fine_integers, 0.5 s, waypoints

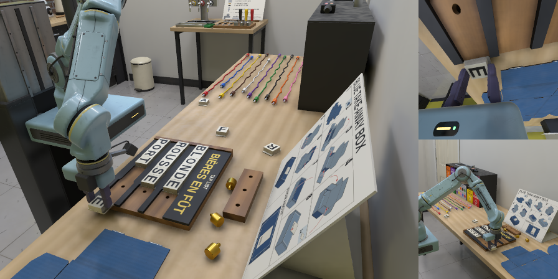R 452 -360 41, 1 0 -100, 100 0 1, 35. Base. Camera 868 -736 473, -34 80 -49, 93 38 -4
45207,-35971,4075,22200,22118,58,3457,0,0,0

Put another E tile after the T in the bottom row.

45203,-26473,3541,22055,22372,-6,0,-2,68,1
